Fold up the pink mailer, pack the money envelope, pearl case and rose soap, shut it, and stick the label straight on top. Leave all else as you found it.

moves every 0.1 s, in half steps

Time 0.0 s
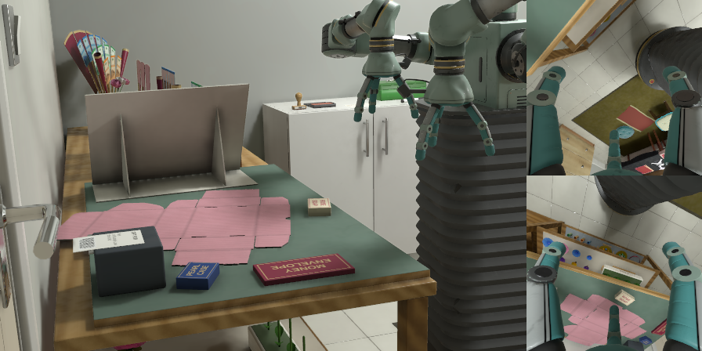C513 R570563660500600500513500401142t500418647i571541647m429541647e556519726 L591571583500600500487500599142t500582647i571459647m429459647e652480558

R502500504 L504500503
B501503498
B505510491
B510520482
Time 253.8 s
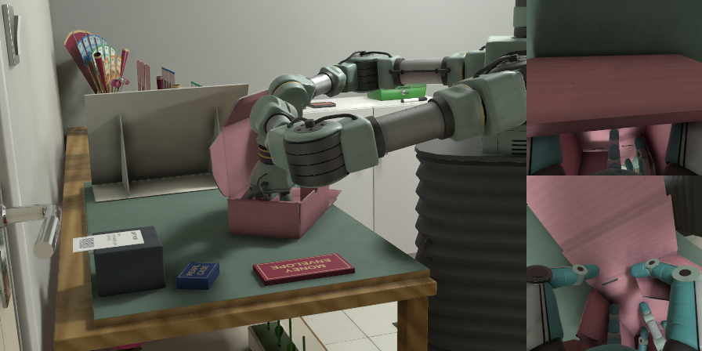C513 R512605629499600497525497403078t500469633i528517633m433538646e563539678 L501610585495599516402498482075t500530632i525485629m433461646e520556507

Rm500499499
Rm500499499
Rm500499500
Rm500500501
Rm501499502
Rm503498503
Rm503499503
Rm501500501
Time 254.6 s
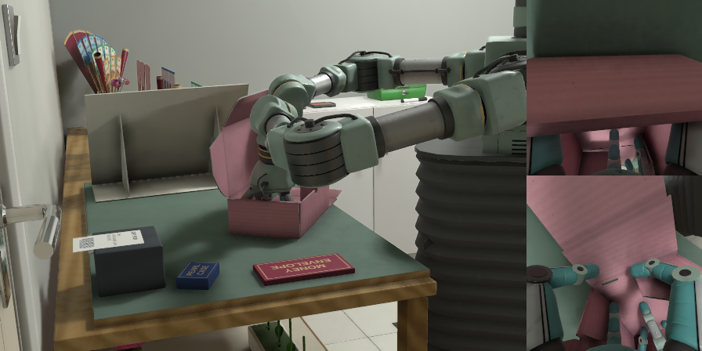C513 R512605629499600497525497403075t500469633i528517633m436537648e563539678 L501610585495599516402498482075t500530632i525485629m433461646e520556507

Rm498501499
Rm495502497
R504500503m494502496
R518500513500492500500m494501496
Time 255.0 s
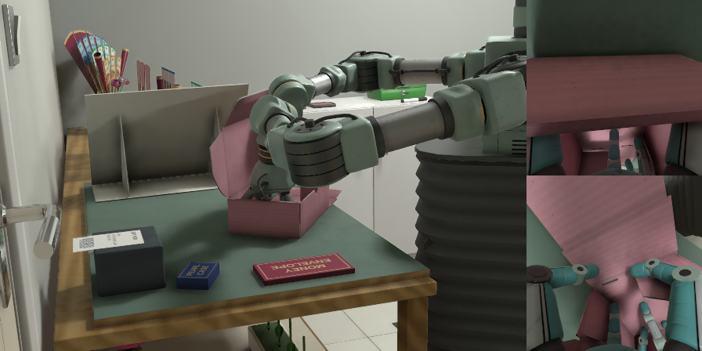C513 R512605629499600497525497403077t500469633i528517633m434538647e563539679 L501610585495599516402498482075t500530632i525485629m433461646e520556507

R536498524500482500500m494501496
R544498538500472500500
R540498549500466500500m499500500
R530500559500462500500m504498503
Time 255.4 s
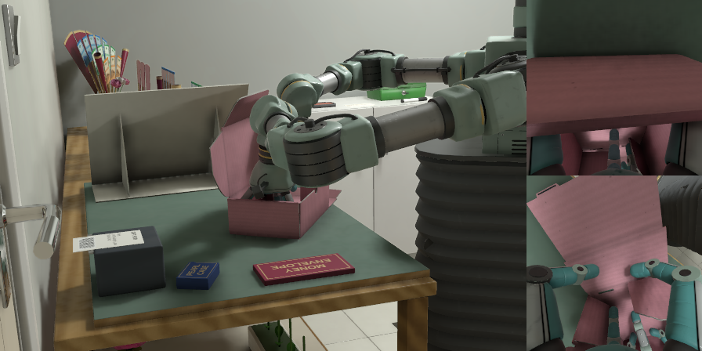C513 R518605634499600497537498407080t500469633i528517633m429539643e568538685 L501610585495599516402498482075t500530632i525485629m433461646e520556507

R518500566501460502500m504499503
R506498572501460502500
R501498572501462502500
R521492559500470500500
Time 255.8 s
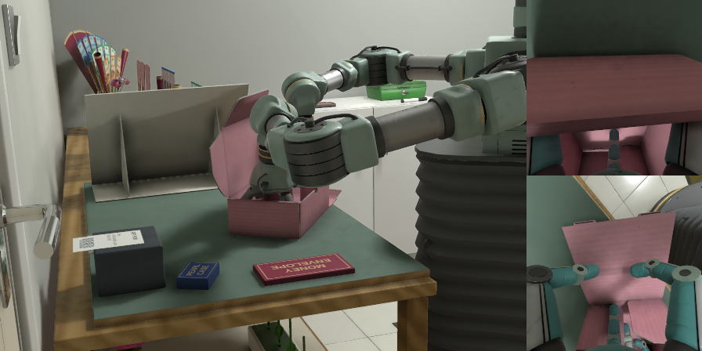C513 R520606645499600497557498418078t500469633i528517633m433538646e573537692 L501610585495599516402498482075t500530632i525485629m433461646e520556507

R549486539500478500500
R577484508 L503516501
R582488482500494500500
R542496465500494500500
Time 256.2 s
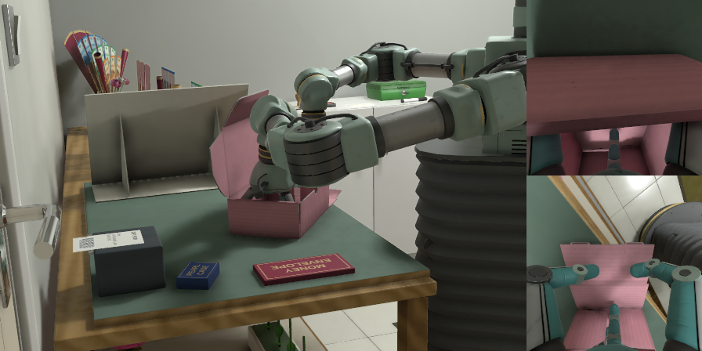C513 R529604649499600497565498424078t500469633i528517633m433538646e580535698 L501610585495599517402498482075t500530632i525485629m433461646e520556507

R492502456500488500500
R458508448500480500500
R450508438500474500500
R461508430500468500500
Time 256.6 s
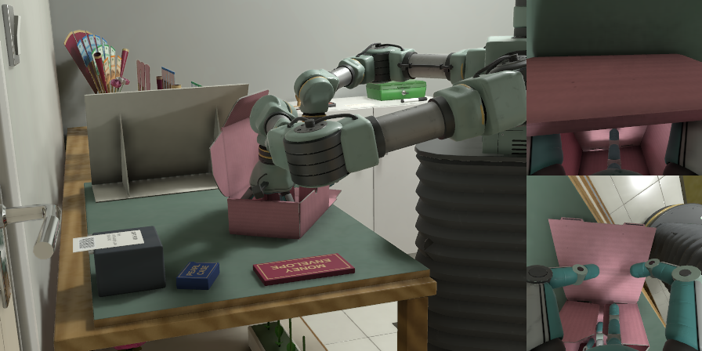C513 R526605641499600497572499430078t500469633i528517633m433538646e575535693 L501610585495599517402498482075t500530632i526485629m433461646e520556507

R475506425501466502500
R497504424501468502500m501500500
R514502431501474502500
R519500451500482500500
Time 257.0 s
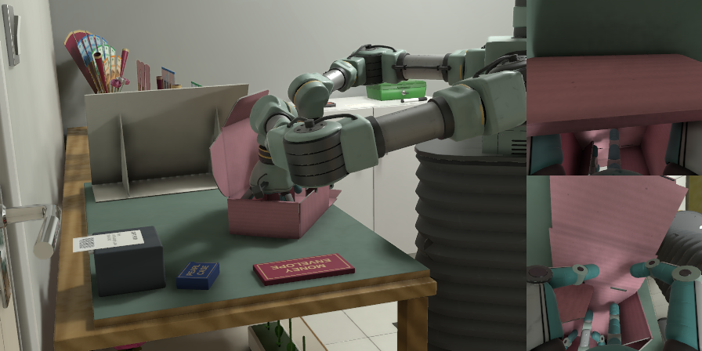C513 R524606628499600497583499444076t500469633i528517633m435538647e568535685 L501610585495599517402498482075t500530632i526485629m433461646e520556507

R513498474m499501500
Rm498502500
Rm497503500
Rm497503499
hold
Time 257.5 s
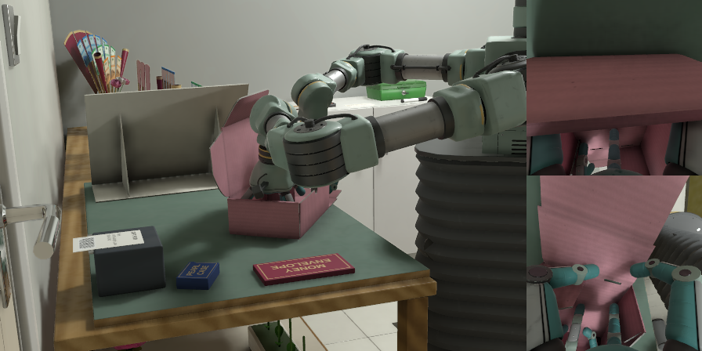C513 R525605625499600497585499448078t500469633i528517633m433538647e566535683 L501610585495599517402498482075t500530632i526485629m433461646e520556507

hold
Rm499502498
Rm499503497
hold
Rm500503498
Rm499503500
Rm500503501
Rm503501503
Rm504500503
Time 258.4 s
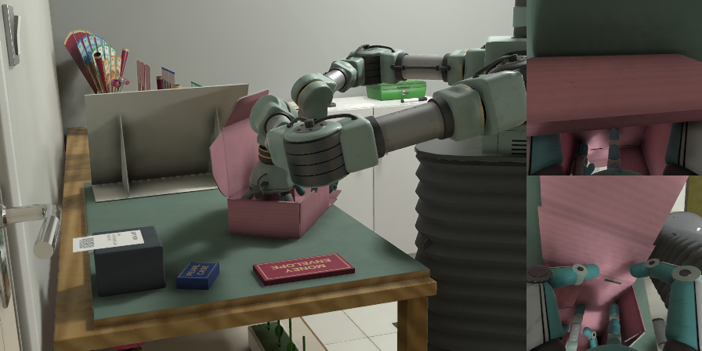C513 R525605625499600497585499447077t500469633i528517633m434538647e566535683 L501610585495599517402498482075t500530632i525485629m433461646e520556507

hold
hold
Rm500501499
Rm497502497
Rm495503496
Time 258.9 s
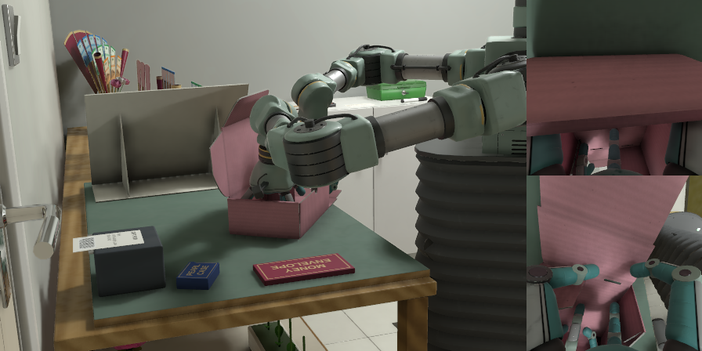C513 R525605625499600497585499448076t500469633i528517633m436538647e566535683 L501610585495599517402498482075t500530632i526485629m433461646e520556507

Rm494502496
Rm493503496
hold
Rm497504499
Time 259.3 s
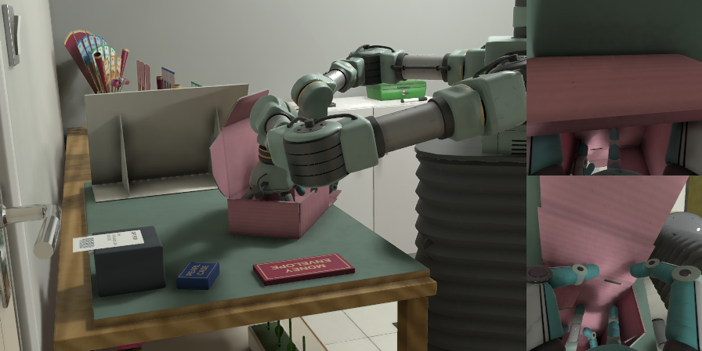C513 R525606625499600497585499448079t500469633i528517633m430538644e567535683 L501610585495599517402498482075t500530632i526485629m433461646e520556507

R495498512498504501500m503503502
R485498535500512500500m508502504
R485498561500522500500m508502504
R495500578500530500500m508499504
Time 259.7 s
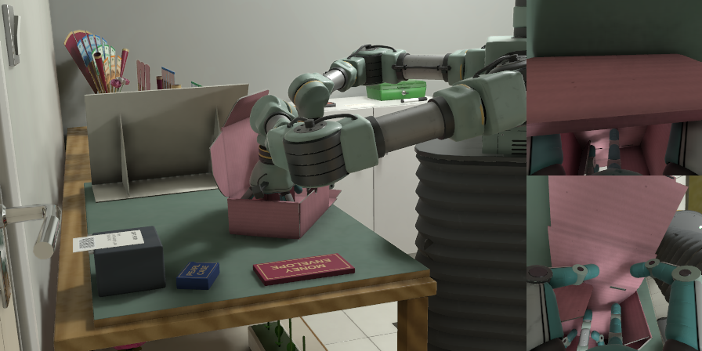C513 R523605631499600497581499441077t500469633i528517633m436541648e568536685 L501610585495599517402498482075t500530632i525485629m433461646e520556507

R517500584500536500500m502497501
R540500581499538498500m498497499
R543490579499532498500m496498498
R527474579499524498500m496500498
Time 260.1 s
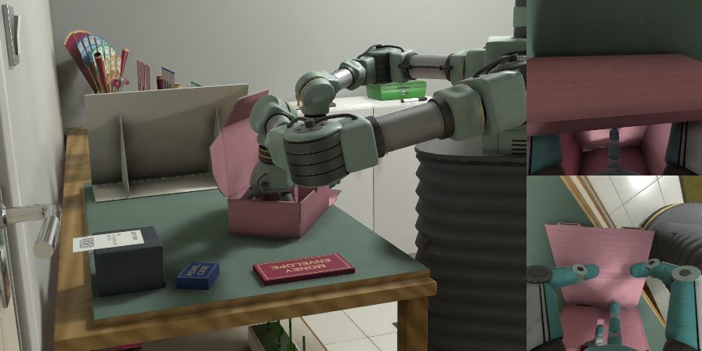C513 R529605644499600497568498426076t500469633i528517633m436538648e577536695 L501610585495599517402498482075t500530632i526485629m433461646e520556507

R509466566
R500474541
R498486517
hold
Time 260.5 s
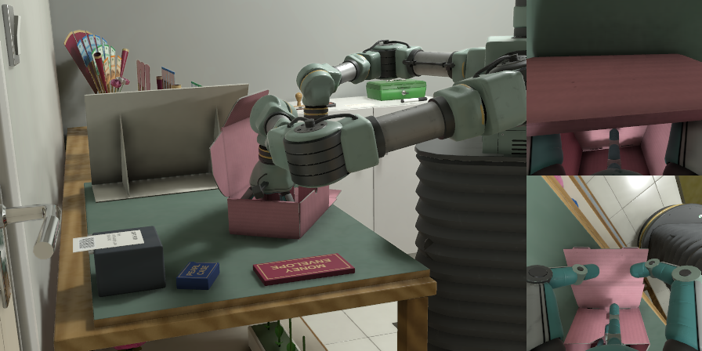C513 R529601651499600496565498424077t500469633i528517633m434538647e582534700 L501610585495599517402498482075t500530632i526485629m433461646e520556507

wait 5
R500500500
hold
hold
R501500502499478503500t500497503i498499499m507496500 L505482509
R503502505498454505500m510494500 L509450520
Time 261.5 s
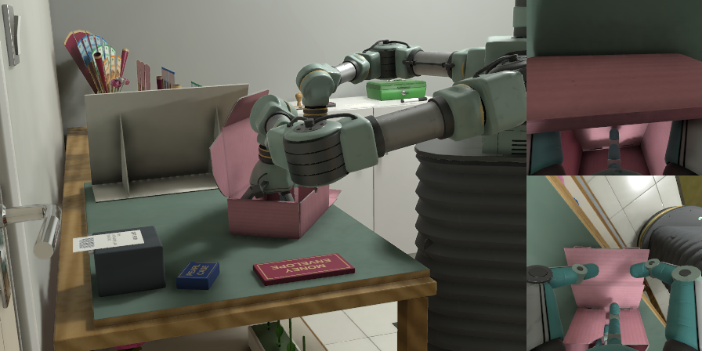C513 R529602651499600496569498428075t500467635i527516633m438536647e582534700 L501609585495599516402498482074t500530633i526485631m435462646e520556507

R507502508497436506500t500497502m510494500 L516416546m500500501
R509502509498428508500m510494500 L528396567m497500500
R511500508498426508500m510494500 L535398584
R509502509496426509500m510494500 L537412592
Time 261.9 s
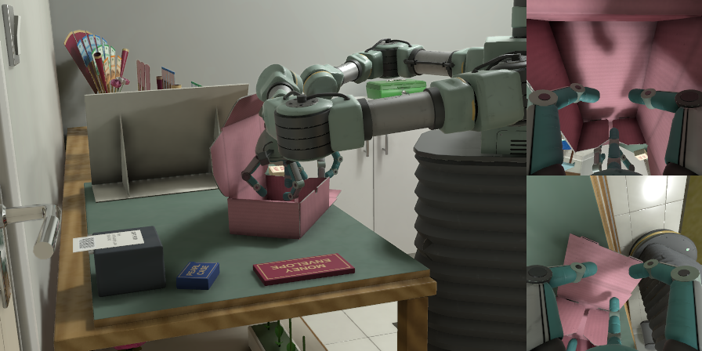C513 R530602653496600494592501460065t500465636i526516632m451529647e584533702 L505594596495599516402497483075t500530633i527485632m434462647e517547516

R508502510495428507500t500497505m510494500 L537442596
R507504508497428506500t500496505m510494499 L537476596
R507504508498428508500m510494495 L535520593
R507502505498430508500m510494491 L532554587
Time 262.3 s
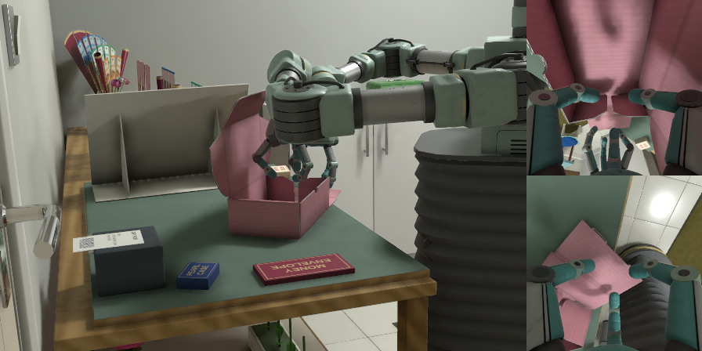C513 R531603654496599490600504501058t500461640i526516632m464521644e587532704 L510591612495599515402498483075t500530633i527485632m434462647e516543532

R506500503498450505500m512493488 L531584581
R504498503499472503500t500504498i497498499m503498501 L529594573
Rt500511495i491494496m508496502 L522572552
R502498499t500504495i501500500m502499495
